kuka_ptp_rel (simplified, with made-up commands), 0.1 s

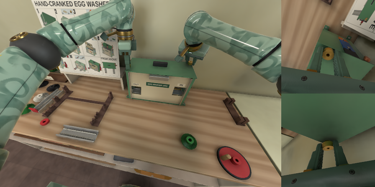R joints 111 16 -84 67 96 -115 115, 712 -156 223, 50 -29 -81, 50 87 0, 24. L joints 114 22 -82 65 143 -133 14, 618 161 221, 0 0 -100, 98 19 0, 24. Torso joints 220. Base. Head 11 45. Camera 200 16 455, 69 13 -71, 19 -98 0

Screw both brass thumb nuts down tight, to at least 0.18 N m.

R: PTP_REL {A1 0.50, A2 -4.43, A3 -1.28, A4 -7.72, A5 2.31, A6 -3.36, A7 5.62}
R: GRIP(14.5)
L: PTP_REL {A1 -0.81, A2 -0.34, A3 1.55, A4 -0.18, A5 -0.06, A6 -2.03, A7 -6.39}
L: GRIP(18.1)
